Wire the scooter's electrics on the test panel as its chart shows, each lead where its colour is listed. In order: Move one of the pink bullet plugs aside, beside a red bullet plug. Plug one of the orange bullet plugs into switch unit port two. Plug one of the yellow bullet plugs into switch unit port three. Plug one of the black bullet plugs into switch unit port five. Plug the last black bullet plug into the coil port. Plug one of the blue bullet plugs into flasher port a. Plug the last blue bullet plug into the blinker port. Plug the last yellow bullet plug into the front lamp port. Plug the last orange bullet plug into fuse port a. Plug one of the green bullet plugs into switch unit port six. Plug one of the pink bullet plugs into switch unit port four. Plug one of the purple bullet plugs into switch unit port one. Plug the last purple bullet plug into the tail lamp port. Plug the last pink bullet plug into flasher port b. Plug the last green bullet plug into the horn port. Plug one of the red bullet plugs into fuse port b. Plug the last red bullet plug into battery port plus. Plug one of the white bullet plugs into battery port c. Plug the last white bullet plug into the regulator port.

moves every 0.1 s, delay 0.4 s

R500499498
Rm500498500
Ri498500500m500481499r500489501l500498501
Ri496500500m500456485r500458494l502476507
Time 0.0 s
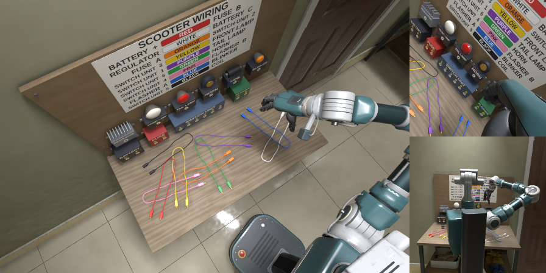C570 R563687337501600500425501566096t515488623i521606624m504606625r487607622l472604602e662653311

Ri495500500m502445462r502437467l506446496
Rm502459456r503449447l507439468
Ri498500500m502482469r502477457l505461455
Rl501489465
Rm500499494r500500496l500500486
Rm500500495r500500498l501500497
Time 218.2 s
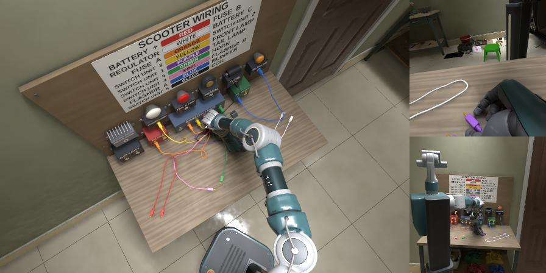C570 R553779345570570516523500403009t516530624i515564626m506543574r490540566l478539560e549692318

Rt499505498i501494498
Rt500515495i502485494m500500498r500500498l501500498
Rt501524490i504477489m500500497r500500497
Rt502527489i505475488m500500497l501500497
R501500498i505475488m500500497r500500497
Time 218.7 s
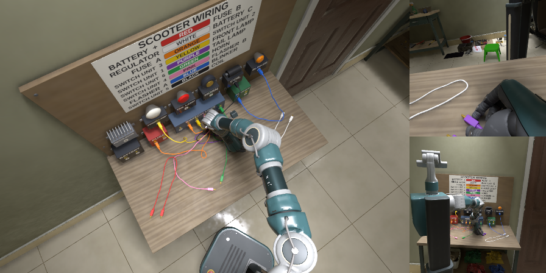C570 R553779345570570516523500403003t516532625i516558627m506543574r490540566l478539560e549692318

R501496498m500500497r500500497l500500498
R500492498m500500497l500500498
R500486498t502522492i504478490m500500497r500500497l500500498
R501482498t502514495i503485494m500500497l500501498
R501486498t502511497i502489496m500500497r500500497l500501498
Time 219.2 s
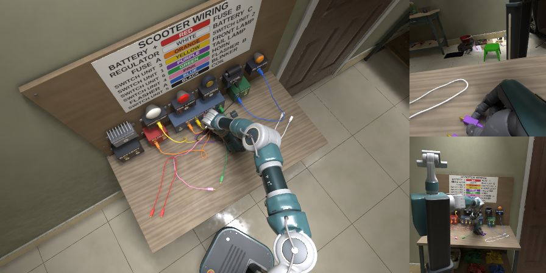C570 R553779345570570517523500403000t516535624i516556625m506543570r491540563l479540557e549692318

Rm500500497l500501498
Rr499501498l500501498
R500499499m500501498l500501498
hold
Rt503512496r500501499
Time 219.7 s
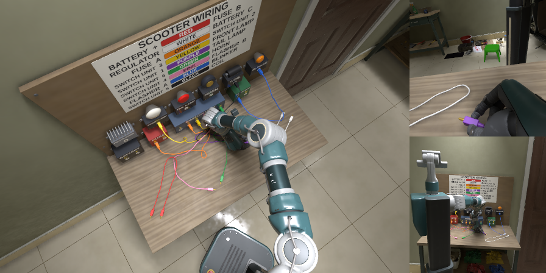C570 R553774345570570517523500403001t515534624i517556625m506544565r491540558l479541553e553687319

hold
hold
Rr500502499
hold
hold
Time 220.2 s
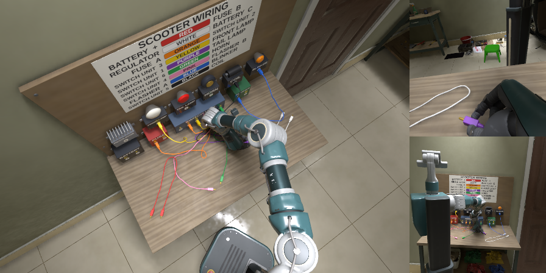C570 R553774345570570517523500403001t516534624i517557626m507545563r490542556l478542551e552687319

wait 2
R507495487
R515490473
R521485459501497500500
R520483452501493500500t503513496i501487495
R503485455501483500500t503516495i502485494e528491498
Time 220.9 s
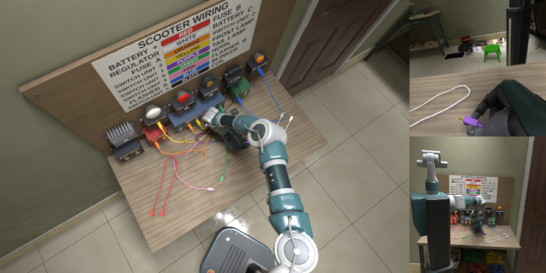C570 R553774345570570517523500403001t516534624i517557626m507545563r490543556l478542551e554686319

R484488464502474501500t504518494i503482493e503497500
R468493474502469501500t503521492i504480491
R463495481502468502500t502513496i502487495m500501499
R463497486502468502500t501511497i502489496
R464498489502468502500t501512496i502487495
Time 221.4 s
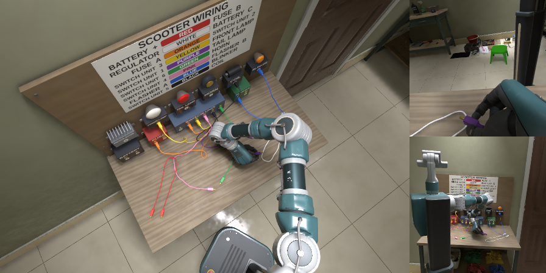C570 R559767326565570529539502408001t517535624i516557625m507545563r490543556l478542551e569679320

R463499491502469502500t501511496i502488496
R462499493501469503500
R462499495501468504500
R463499497501467503500e474496497
R463500499500468503500
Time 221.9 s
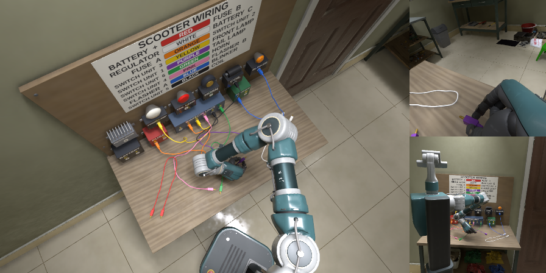C570 R537765319533570564585507448002t517535624i516557625m507546562r490543556l478542551e554680320

R463500501500468503500
R463500505499468503500
R464501508499467503500t502513496i503485495e502500500
R464501512499467503500t501512496i502487495e516503503
R466501517499469503500t501515495i502484493e524504504
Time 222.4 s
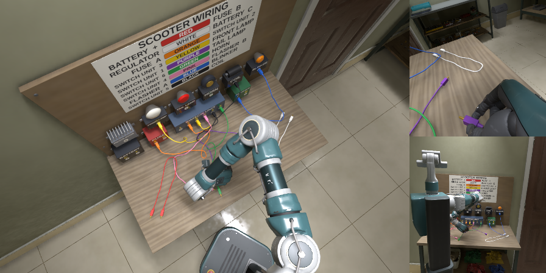C570 R518766319494570571599512496001t517535624i516557626m507546562r490543556l478542551e542679319

R465502527499475503500t502517494i503482492e523504503
R464504536500483502500t503520493i504480491e513501502
R465505546500491501500t503523491i504477490
R467505550t504525490i504475488
R475504542t503525490
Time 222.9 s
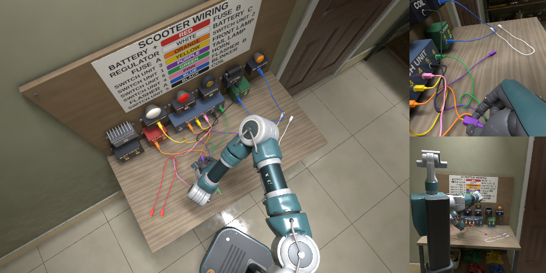C570 R497766325455571555586516549001t516535624i516556625m507546562r490543556l478542551e547679320

R484502529
R493501514
Rt501522491i504476489
Rt500514495i503484494
Rt500511497i502487496
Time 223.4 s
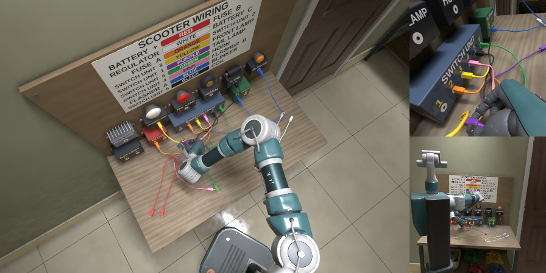C570 R481769347449571549579517559000t517536624i516556625m507546562r490543556l478542551e544680319

Ri501486495
hold
Rt502513496i502486495
hold
hold
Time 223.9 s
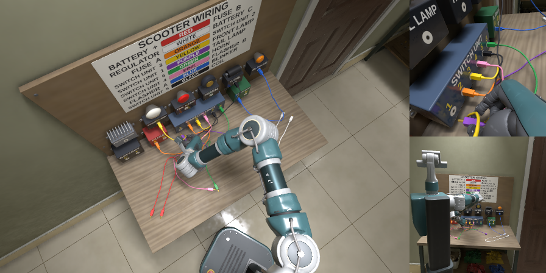C570 R480770348449570549579517558001t515534624i516556626m507546562r490543556l478542551e544680319

hold
hold
hold
hold
hold
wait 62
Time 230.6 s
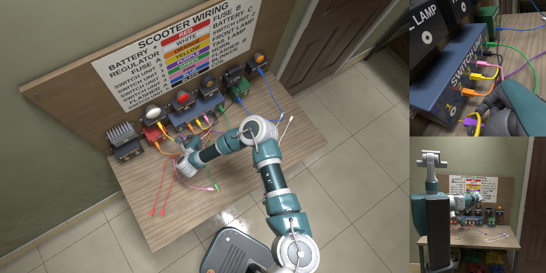C570 R480770348449570549579517558001t515534624i516556626m507546562r490543556l478542551e544680319

hold
R500499500
R500498503500504500500
R500497507500509500500
R499496507500509500500
R499497504500506500500
R500498502500503500500
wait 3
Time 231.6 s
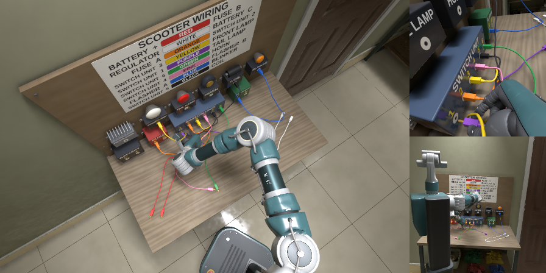C570 R480769352454571554585517550001t515534624i516556626m507546562r490543556l478542551e542680319

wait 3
R500499499501502500500
R499500500
R498500502
R497499504500501500500
hold
hold
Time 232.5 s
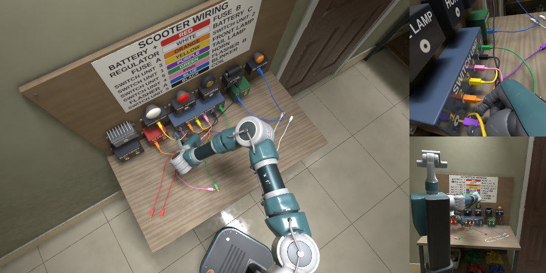C570 R480769352456570556586517547001t515534624i516556626m507546562r490543556l478542551e541681318

R500499500t502516495i503483494
Rt502513496i502486495
R499499500t502516495i502483493
R497499501500501500500t503519494i503480492
R495499503500503500500t503521492i504478490
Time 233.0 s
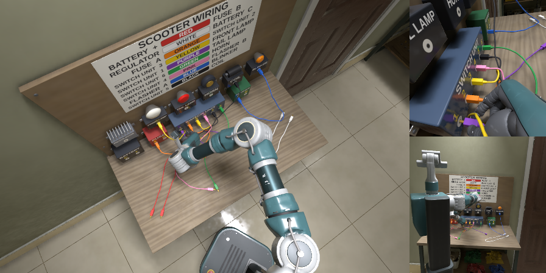C570 R479769353456570556587517547001t514535624i517556626m507546562r490543556l478542551e540681318

R493499504500505500500t504524491i505475489
R492498505499505500500t505526489i503472486
R493498503t506527489i504471486
R496499503500501500500
R496499502
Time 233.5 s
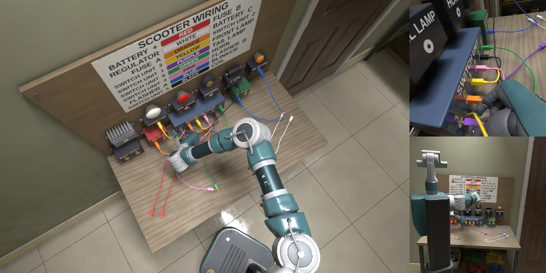C570 R478769355459571558589517542000t512536624i516556626m507546562r490543556l478542551e538681318

R496499502501500501500
hold
hold
R496501502
R496502502
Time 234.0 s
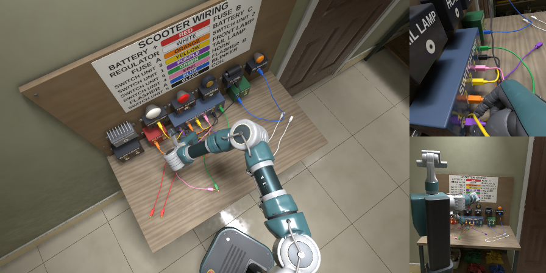C570 R478769355461571558590517540000t511537624i516557626m507546562r490543556l478542551e536682317

hold
hold
hold
hold
hold
hold
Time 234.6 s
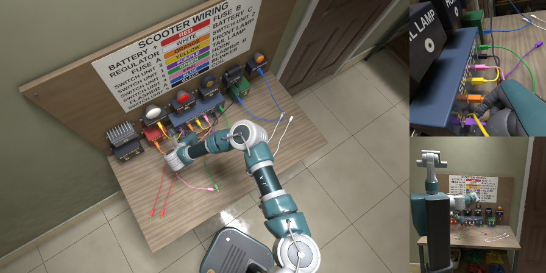C570 R478769355461571558590517540000t511537624i516557626m507546562r490543556l478542551e536682317

R495499502500500500500
R494499503500501500500
R493498504500503500500
R492499504500503501500
R492499504500502501500
hold
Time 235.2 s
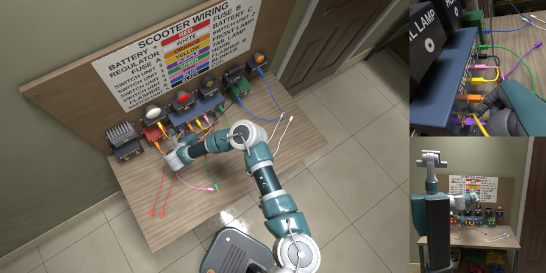C570 R478769355462572558591517539000t511537624i516557626m507546562r490543556l478542551e536682317

hold
R495499501
hold
R498499500t506516494i503479491m500499503r500499502l500499501
R500499499500500500500t505498499i500500498m500499504r500499503l501499503
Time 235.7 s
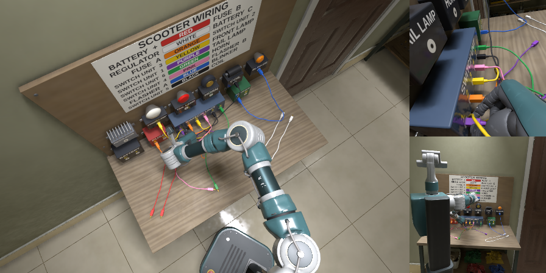C570 R477769356464572560592517535000t511538624i516558627m507546562r490543556l478542551e534683316

Rt504485501i499515500m500498510r500498508l501498507
Rt504483501i499516499m500499505r500499505l500499505
Rt502485501i499515499
R503498496t500494500i499505499m500500502r500500502l500500502
R509497486i500499500m500500504l501499502
R517496474t500501500i500498500r500500502l500500502
R525494458t500501500r500500502l500500501e513493504
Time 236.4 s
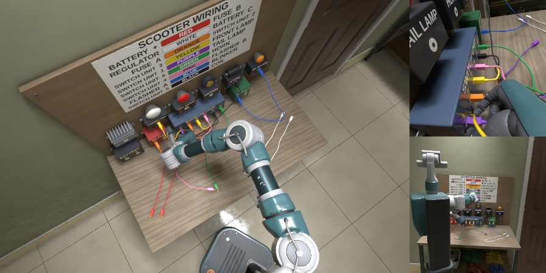C570 R476769356464572560592517535019t515524624i515571626m507544570r490541563l478540557e534682316

R532492449500502500500r500499501
R539492449501513498500r500499501
R546494457501525497500
R551495469501533496500
R556496480501537495500
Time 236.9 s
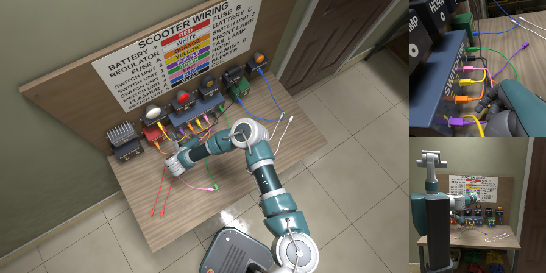C570 R484767344464572560592517535022t515521624i515573625m507544574r490541565l478539559e540680318

R560496490501538495500
R561497497500538495500
R562498503500537495500e535497504
R561498507499537495500
R560498511499537495500
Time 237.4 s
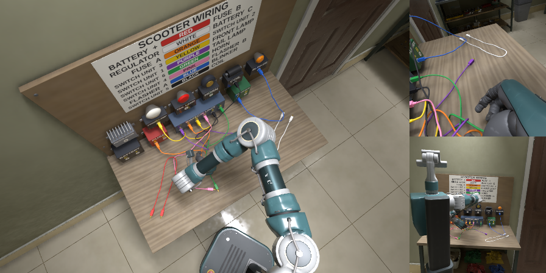C570 R513764327504571570598511483022t515521624i515573625m507544574r490540566l478539559e547683319

R559499516498537496500
R556502524497536496500
R548504533497532497500
R523509544499520498500
R496511550
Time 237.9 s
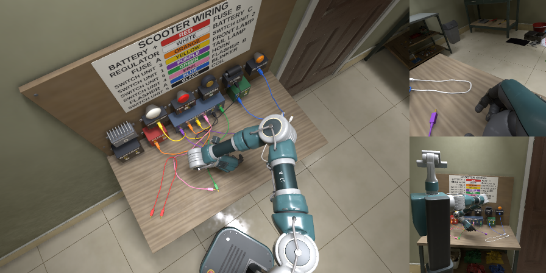C570 R543763330547570554573504432022t515521624i515573625m507544574r490540566l478539559e566682320

R480511544500500500500
R481508532
R489504516
hold
hold
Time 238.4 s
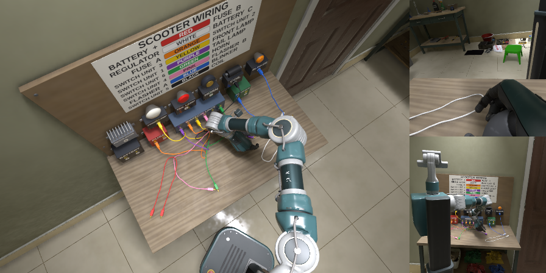C570 R556767352565569530542500409022t515521624i515573625m507544574r490540566l478539559e560687320

hold
R505512496t500502500i500499500
R511523492t500504500i500498500
R512524492t500512498i501490498m500500498r500500498l501500498
R507517495501500501500t500501500i500501500m499500500r499500500l501500500
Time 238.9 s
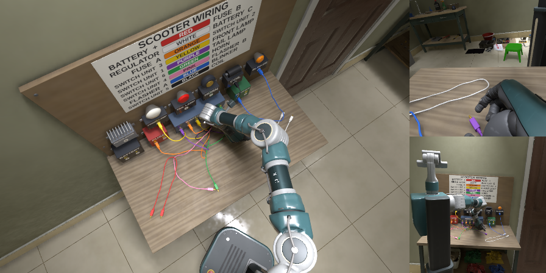C570 R553769356565569531543500410022t515521624i515573625m507544574r490540566l478539559e555689319

R502511497t501507498i501493499m500500499r500500499l500500499
R501508498t500495501i500503501m500500502r500500501l500500501
R500504498500500500500m500500501
Ri499504501
Rt499496501
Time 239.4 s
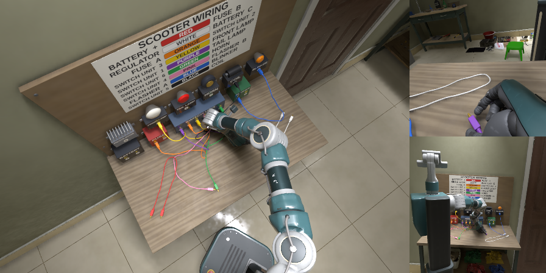C570 R557778354565569532544501410013t515528624i515569624m506544573r490540565l479539559e555694318

hold
Rt499502500i499499500
R501500499t499506500i499496500
R502500498499500500500
Rt499505500i500496500
Rt499505500i500495500
Rt499505500i500495500
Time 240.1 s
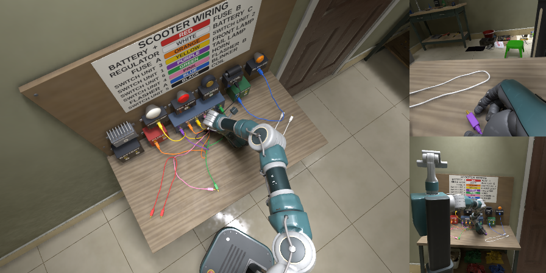C570 R557779354565569532543501410015t516526625i515569625m506543574r490540566l479539559e554695318

R501500499t499506500i500495500
Rt499506500i501494500
Rt499506500i501494500
Rt499505499i500497499
Rt499511496i501489496m500500499r500500499l500500499
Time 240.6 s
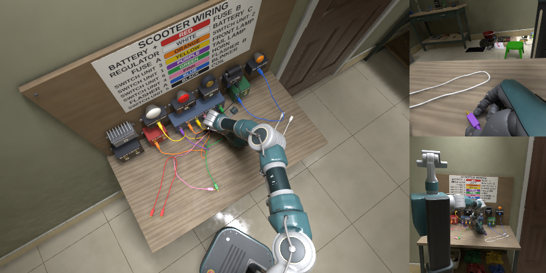C570 R557779354565569531543500410006t516532625i515564626m506543574r490540566l479539559e554695318

Rt500521491i503480492m500500497r500500497l500500497
Rt502527487i505473488l501500497
R501497498t502526488m500500497r500500497
R501492498m500500497r500500497l501501498
R501485498t502516494i503480492m500500497l501501498
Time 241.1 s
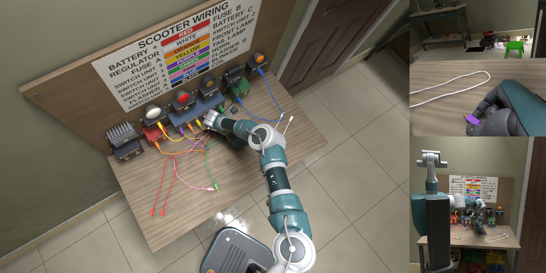C570 R557779354565570531543500410000t516537624i516560625m506544573r490540565l478539558e554695318

R500481498t502509497i501487495m500500497r500500497l500500498
R501486499t503509497m500500497r500500497l500500498
R500494499i502487496m500500497l500500498
Rt503511496i502488496m500500497r500501498l500501498e495499500
hold
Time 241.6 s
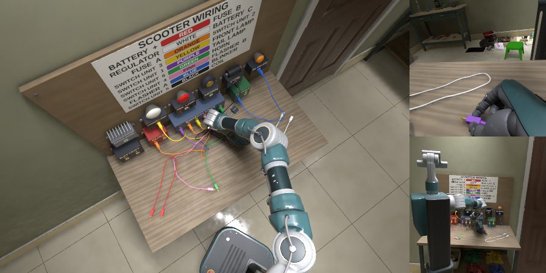C570 R557775354565570531543500410000t514538624i516560625m506544568r490540560l479540554e557691319

Rm500500497r500501499l500501499
hold
Rm500501498r499501499l500501499
hold
R504496493
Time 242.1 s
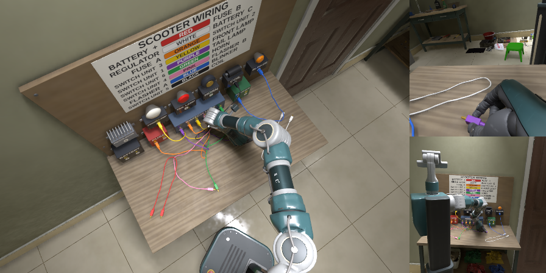C570 R557773354565570531543500410000t515538624i516560625m506544565r490541558l479541552e557690319

R510490483t503511497r500502499
R517481470
R522473458500499500500
R512469459500492500500t502514495i502485495
R491468469500480500500t503517494i503483494
R470470483500472500500t503520492i504480492
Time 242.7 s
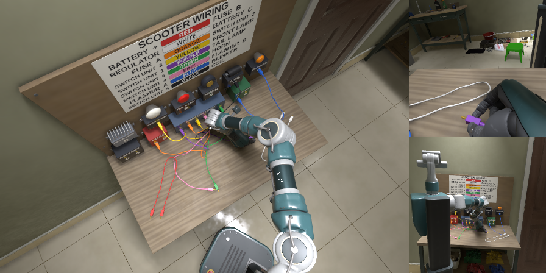C570 R561769346565570531544500410000t516537624i516560625m507545562r490543556l478542551e565686319

R459474494500469500500t503522491i504478491
R456478502500469500500t503524490i504475489
R456480506501469500500t503522491i502477490
R457482508501469500500t503514495i502485494e479494503
R456483509501468500500t503512496i502487495e482491503
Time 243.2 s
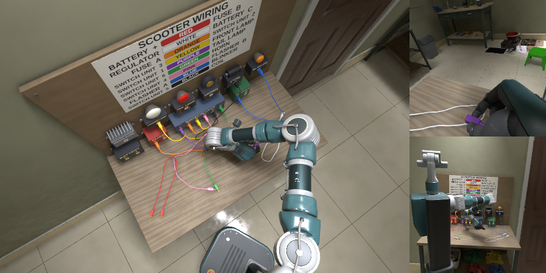C570 R553756336549570551572500430000t517538624i518559626m507545562r490543556l478542551e575679319

R456484511500468500500t502510496i500487495
R456484511500468500500t502512496i501486495
R457484512501469500500t502511497i501488496
R457485513501468500500t502514495i502485495
R457485514501468500500t503517494i503483494
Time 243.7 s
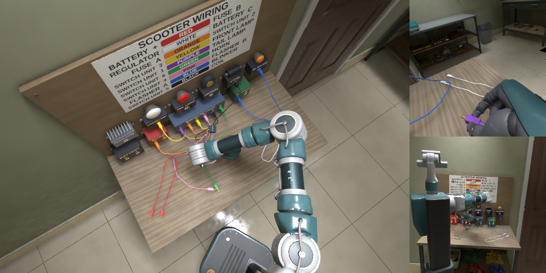C570 R527746343511571570599500484000t517537624i516559625m507545562r490543556l478542551e565676321

R456486515500468500500t503519492i504480492
R457487518500470500500t503522491i504478490e504491500
R457489523500472501500t503524490i504475489e504492500
R464494524500478501500t503524489i502473487
R476501523
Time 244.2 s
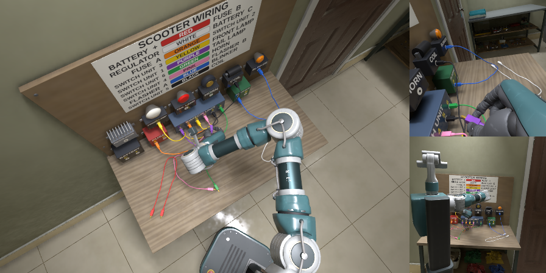C570 R502739350473571565592499539000t517538624i517560626m507545562r490543556l478542551e563672321

R488503516t504524489i504474488
R496502507
Rt504521492i502477490
R501499499t504513495i502485494
Rt503510497i499487495
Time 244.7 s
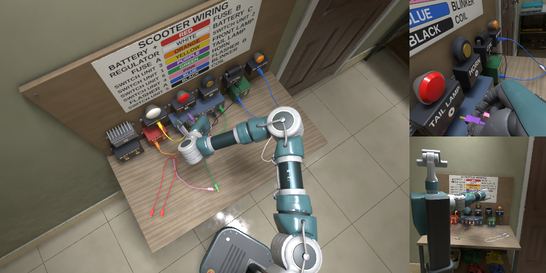C570 R488738361458571556580500560000t516538624i517559625m507545562r490543556l478542551e561670321

Rt504510497i497487495
Ri500488496
Rt503512496i502489496
hold
hold
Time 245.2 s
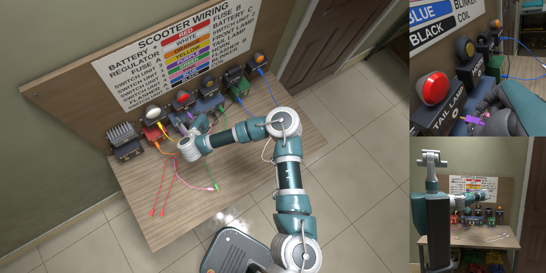C570 R488738361458571557580500560000t518537624i516559625m507545562r490543556l478542551e561670321

hold
R500499503499496499500e509505500
R499499507498492498500
R500499507497492498500
R500498504498494499500t501512496
